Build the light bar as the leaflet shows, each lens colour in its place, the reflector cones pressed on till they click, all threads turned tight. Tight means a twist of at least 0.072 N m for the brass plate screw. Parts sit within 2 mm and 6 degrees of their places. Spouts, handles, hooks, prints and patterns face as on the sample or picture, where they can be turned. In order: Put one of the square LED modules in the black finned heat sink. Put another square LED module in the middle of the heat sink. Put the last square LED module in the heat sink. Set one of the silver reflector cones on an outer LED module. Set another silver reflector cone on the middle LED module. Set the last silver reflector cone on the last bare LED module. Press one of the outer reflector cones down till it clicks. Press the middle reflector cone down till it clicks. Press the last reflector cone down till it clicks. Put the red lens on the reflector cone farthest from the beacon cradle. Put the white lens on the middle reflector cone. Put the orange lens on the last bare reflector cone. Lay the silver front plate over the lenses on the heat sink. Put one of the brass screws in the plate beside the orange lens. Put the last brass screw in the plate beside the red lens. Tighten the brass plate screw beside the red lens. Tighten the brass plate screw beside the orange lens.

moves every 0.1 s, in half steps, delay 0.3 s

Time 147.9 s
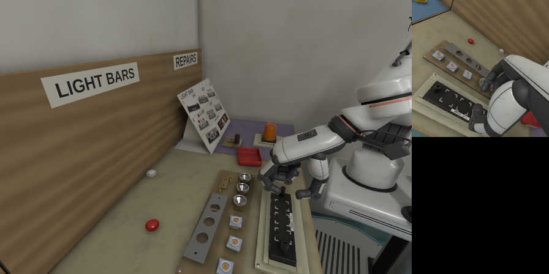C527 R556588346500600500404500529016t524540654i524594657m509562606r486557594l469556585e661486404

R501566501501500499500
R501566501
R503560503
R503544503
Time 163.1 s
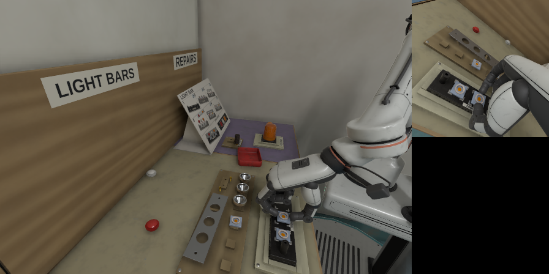C527 R556606345500600501406500533013t524541655i525588657m509564592r486559582l469559574e653487397

hold
R501500501
hold
hold
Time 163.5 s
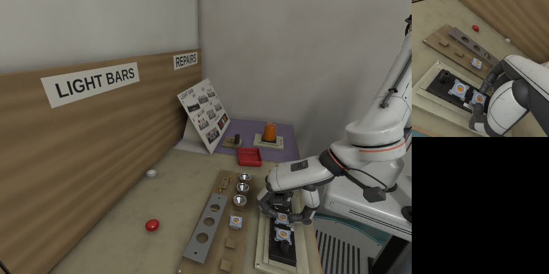C527 R556608345500600501406500534013t524541654i525588657m509564592r486559582l469559574e652487396

Rt501503499r500501499
Rt500501500i500499500
Rt500499500i500501500r500499500
Rt500498500i500502500r500499500
Rt500497500i500503500
Rt500496500i499506500m500499505r500499503l501498503
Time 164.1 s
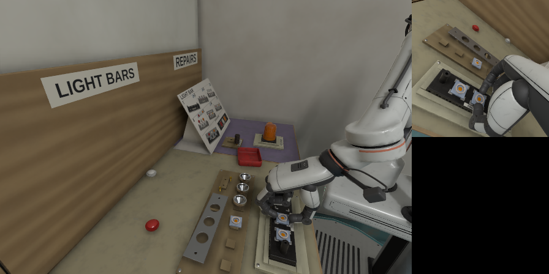C527 R556608345500600501406500534013t524541655i525588657m509564592r486560582l469559574e652487396

Rt500498500m500499508r500499506l501497504
Rm500500508r500499505l501497505
Rt500501500m500499507l501498504
Rm500499505r500500503l500500502
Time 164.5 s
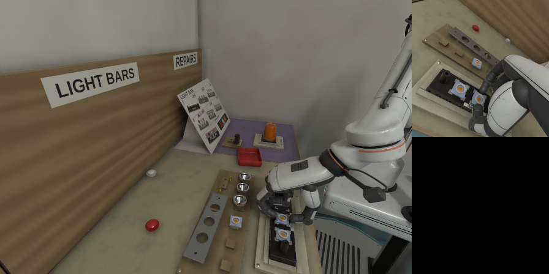C527 R556608345500600501406500534019t524538655i525593657m509563595r486558584l470557576e652487396

R501496501m500499504r500500503l500500503
R497484500r500500503
R489470501r500500503l501500503
R463468502499496501500r500500503
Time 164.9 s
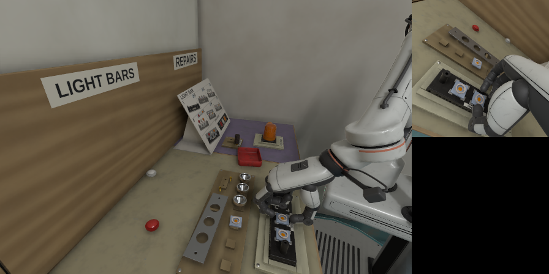C527 R556608345500600501406500534019t524538655i524595657m509562604r486557589l470555581e652487396

R436472502499492501500
R419482502500490500500
R414490503500488500500
R414502503499488501500
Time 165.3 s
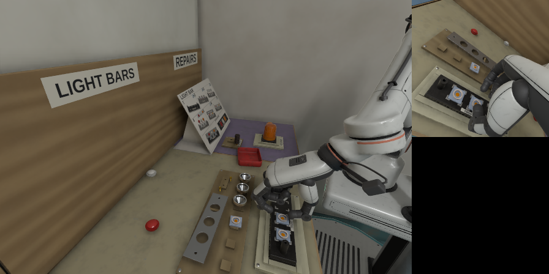C527 R552603345499600501406499533018t524538655i524595657m509562605r486557593l470555584e652487397

R422510502499490501500
R448520501500494503500
R473522503499496504500
R493516502
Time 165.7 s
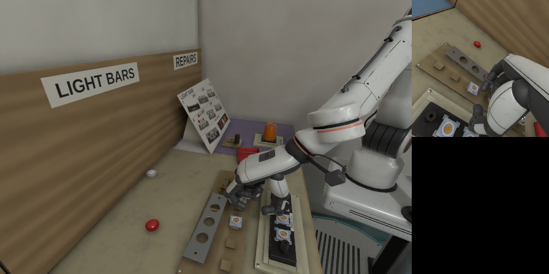C527 R534601345501600501403501525018t524538655i524595657m509562605r486557593l470555584e642489392

hold
hold
hold
R496514502
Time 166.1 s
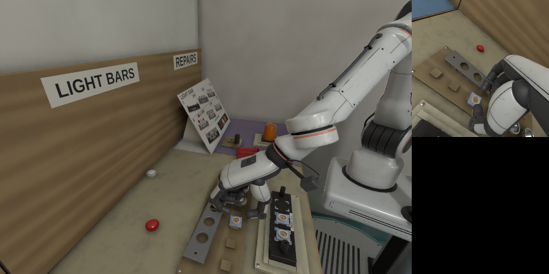C527 R526605345501600500402501521018t524538655i524595657m509562605r486557593l470555584e636490389

R492528503
R494530503501502499500
R500520503
R501510501
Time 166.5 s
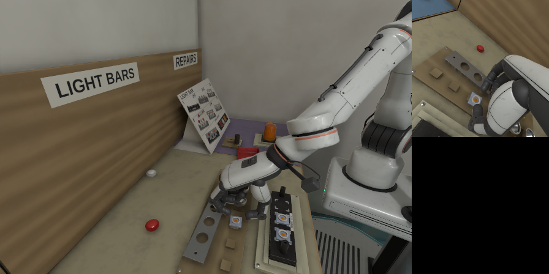C527 R526606345500600500402500521018t524538655i524595657m509562605r486557593l470555584e636491389

hold
hold
Rt500502500i500497499
Rt500505500i500494500
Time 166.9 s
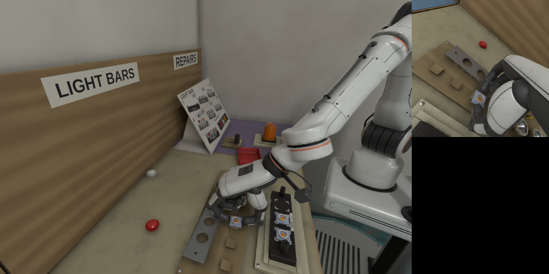C527 R525612345501600501402500522018t524538655i524595657m509562605r486557593l470555584e632492387

hold
Ri501495500
Rt500497500i500498500
Rt500499499i500497498m500500499r500500499
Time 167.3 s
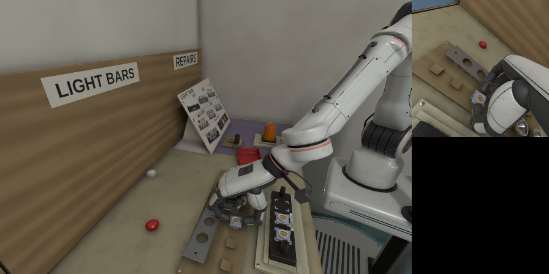C527 R525612345501600501402500522013t524542655i524591657m509562605r486557593l470555584e632492387

Rt500502498i500497498m500500496r500500496l501501497
Rt501504499i501495498m500499495l501501496
Rm500500495r500500496
Rm500500495r500500496l501501496
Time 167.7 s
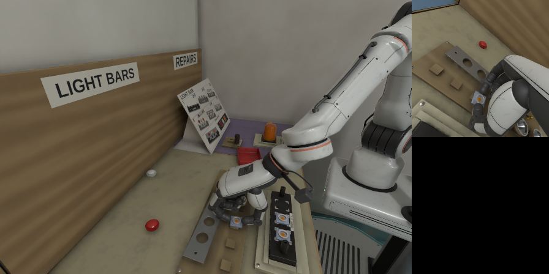C527 R525611345500600501402500522013t524541654i525588656m509562604r486557592l470555583e632492387

Rt500504499m500500496r500500496
R501496501m500500496r500501496l500501497
R503488503m500500496r500501496l500501497
R507474504
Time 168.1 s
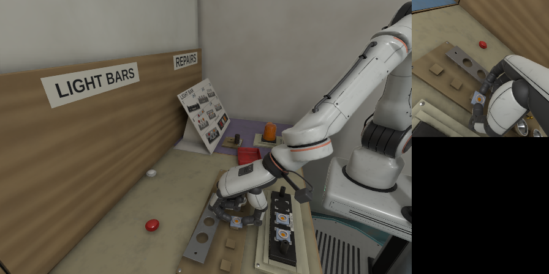C527 R525611345500600501402500522012t524541655i525588656m509561597r486557587l471557578e633492387

R526458510500502500500m500501497r499501497l500501498
R549450517500504500500
R569456525500506500500
R582470529500508500500m500501500r500502499
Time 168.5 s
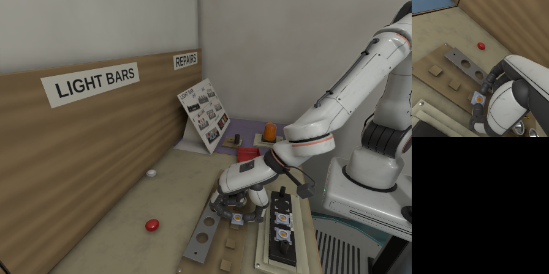C527 R527607346500600501403500523012t524541655i525588656m509562593r486558583l470558575e637490389

R591484531501510499500
R591496531501508499500
R586508530500508497500
R575520528500508497500
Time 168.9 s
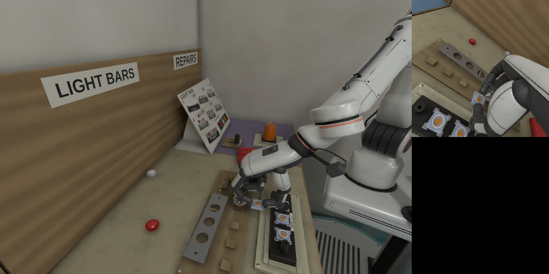C527 R541600351499600500404499527013t524541655i525588656m509563592r486560581l469558574e648487396

R548528519
R522530509501502496500
R506520503
R501508501
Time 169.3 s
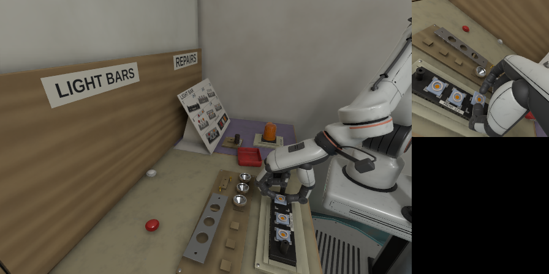C527 R559603357498600500406498533013t524541655i525588656m509563592r486560581l469558574e662486405

hold
hold
R500502503
R500506503
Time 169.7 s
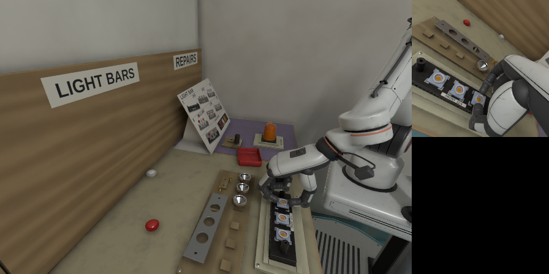C527 R560606357500600501406500533013t524541655i525588656m509563592r486560581l469558574e660486404

R501508501
R501508501
hold
hold
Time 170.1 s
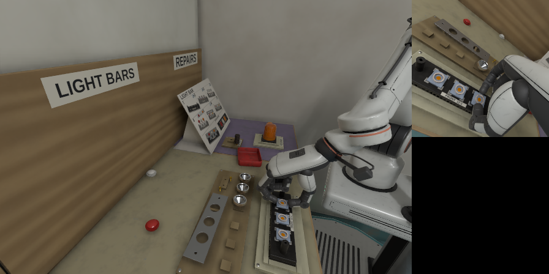C527 R560607357500600501406500533013t524541655i525588656m509563592r486560581l469558574e660486403

hold
Rt500502499i500498499
Rt499500500i500499500
Rt500499500i500501500
